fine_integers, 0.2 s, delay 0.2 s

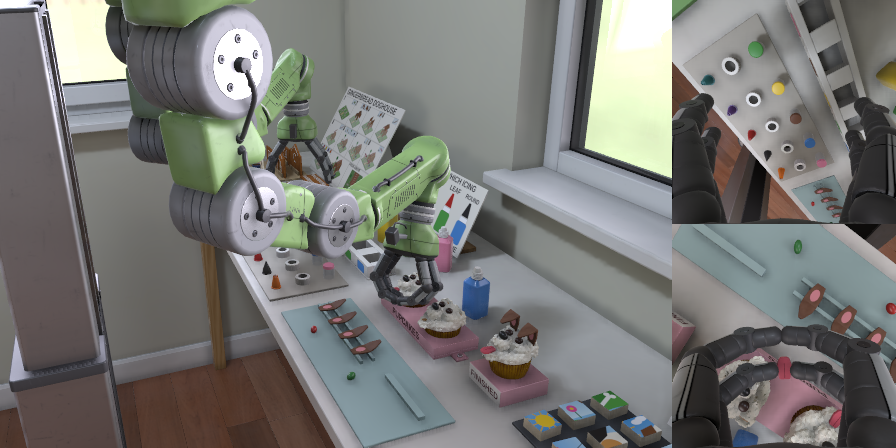R 422 6 81, -29 -22 -93, -59 81 0, 0, tips 18 -8 130, 18 5 130, -18 13 130, -18 -13 129. L 415 539 167, 0 0 -100, 86 -50 0, 126, tips 18 74 147, 18 -74 147, -18 -74 147, -18 74 147. Base. Camera -33 -890 639, 33 87 -37, 93 -36 -2
42220,609,8129,8641,-26473,1676,0,1827,-828,13017,1842,479,13040,-1842,1295,12953,-1842,-1319,12945,41519,53931,16700,27231,15637,22,12610,1842,7400,14657,1842,-7406,14654,-1842,-7407,14654,-1842,7408,14653,0,0,0

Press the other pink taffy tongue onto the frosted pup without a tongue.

44383,-265,7989,1051,-27736,226,14,1827,-689,13006,1842,186,12838,-1842,1127,12879,-1842,-1145,12872,41512,53944,16686,27229,15638,16,12610,1842,7401,14657,1842,-7408,14653,-1842,-7408,14653,-1842,7409,14653,-17,-21,-1
